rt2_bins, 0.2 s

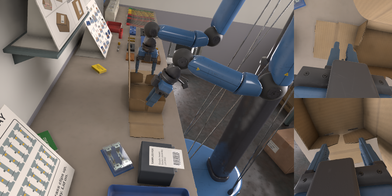R 464 -167 87, 1 0 -100, 100 -1 1, 76. L 455 126 112, 39 0 -92, 0 -100 0, 20. Base. Camera 575 788 623, -13 -79 -59, -99 4 15

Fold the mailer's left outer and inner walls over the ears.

0 128 128 128 128 128 128 50 130 165 130 127 159 129 202 128 128 128
